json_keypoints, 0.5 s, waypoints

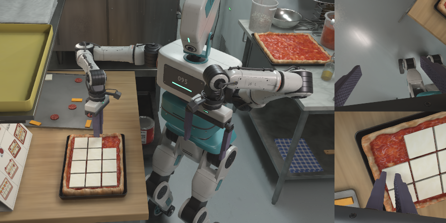R 418 -219 77, 8 5 -100, 93 36 9, 18. L 406 287 303, 0 0 -100, 0 -100 0, 128. Base. Camera 1241 739 1114, -65 -48 -59, -63 77 7
{"right": {"points": [408.6, -225.2, 196.2, 400.1, -225.5, 75.0, 435.2, -212.0, 78.4]}, "left": {"points": [406.3, 286.9, 423.3, 406.5, 212.8, 303.4, 406.3, 360.8, 303.3]}, "base": [0.0, 0.0, 0.000]}

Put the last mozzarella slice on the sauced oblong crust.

{"right": {"points": [368.8, -359.7, 195.3, 359.7, -351.5, 74.4, 396.4, -359.7, 77.0]}, "left": {"points": [406.3, 286.7, 423.4, 406.5, 212.8, 303.3, 406.4, 360.8, 303.4]}}
